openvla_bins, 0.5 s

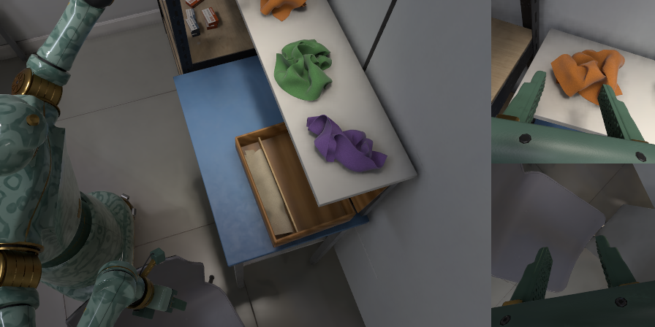R -176 330 952, 36 45 82, 91 3 -42, 50. L -19 -456 948, 81 -14 56, 40 84 -36, 60. Base. Camera 1144, 0 -40 -92

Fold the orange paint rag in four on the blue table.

128 128 128 128 128 128 117 138 147 134 123 118 140 128 128 128 128
